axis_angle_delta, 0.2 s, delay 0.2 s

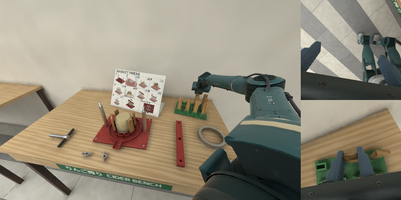R 478 -758 136, 35 -50 -79, -82 -57 0, 24. L 364 326 391, -1 -1 -100, -15 -99 1, 110. Base. Head -35 34. Camera 102 -51 551, 68 -48 -56, -58 -82 0

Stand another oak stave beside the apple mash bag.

right position: 0.1 0.2 8.9; rotation: 0.19 -0.97 -0.12 0.1; gripper: 1.2
left position: 0.0 0.0 0.0
base: 0.0 0.0 0.0
